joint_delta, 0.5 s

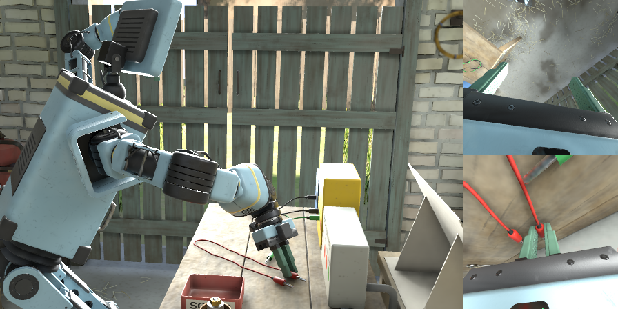R joints 134 78 -125 118 -127 83 -63, 442 -512 16, 19 -49 -85, 94 35 1, 13. L joints 29 132 39 105 -37 107 -141, 328 322 432, 0 0 -100, 0 100 0, 110. Torso joints 382. Base. Camera -170 -1540 588, 39 89 -23, 92 -40 1

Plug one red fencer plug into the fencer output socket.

R523511522517519531472487 L500499500500500500500500
